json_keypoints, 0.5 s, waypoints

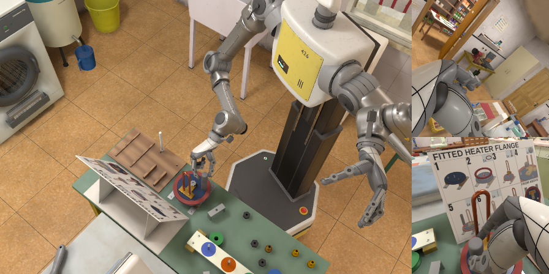R 500 49 957, 19 57 -80, 94 -33 0, 16, tips 15 28 134, 16 73 136, 7 47 80, -11 43 71. L 399 518 1517, 97 9 -22, 10 -99 4, 104, tips 9 10 133, 25 -112 135, 6 -113 135, -11 -113 131. Base. Camera 890 696 2363, -29 -47 -83, -87 48 3
{"right": {"points": [476.5, -18.8, 1052.7, 482.5, 55.5, 956.9, 517.0, 43.5, 956.7], "thumb": [14.8, 27.6, 134.3], "index": [16.4, 73.5, 135.5], "middle": [6.8, 46.9, 80.0], "ring": [-10.6, 43.1, 71.0]}, "left": {"points": [282.1, 507.7, 1543.4, 405.0, 457.0, 1520.1, 392.4, 579.9, 1514.6], "thumb": [8.8, 9.9, 133.1], "index": [24.9, -112.5, 134.8], "middle": [6.5, -112.5, 135.3], "ring": [-11.4, -113.3, 131.3]}, "base": [0.0, 0.0, 0.000]}

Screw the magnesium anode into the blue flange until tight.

{"right": {"points": [475.8, -16.3, 1054.2, 485.8, 56.3, 958.2, 512.6, 47.3, 958.3], "thumb": [15.8, 32.8, 134.3], "index": [16.4, 67.2, 135.6], "middle": [6.5, 47.1, 79.6], "ring": [-10.6, 43.6, 70.5]}, "left": {"points": [280.9, 509.6, 1542.7, 403.9, 458.9, 1519.7, 391.3, 581.8, 1514.1]}, "base": [0.2, -0.1, 0.000]}
